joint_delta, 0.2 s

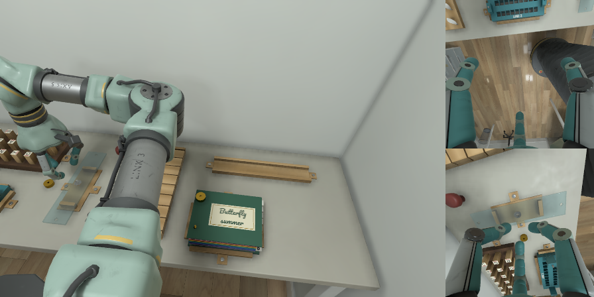R joints 89 24 -85 92 -130 117 96, 520 -92 99, -1 0 -100, -39 92 0, 35, tips 0 -25 146, 22 13 147, -22 13 146. L joints 131 51 -98 107 -107 132 -80, 401 272 328, 0 0 -100, 0 -100 0, 142, tips 0 82 147, 71 -41 147, -71 -41 147. Torso joints 294. Base. Camera 13 -316 595, 65 -26 -71, -32 -94 5

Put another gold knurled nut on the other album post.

R508398479373514465389501t500500500i500500500m500500500 B500500500
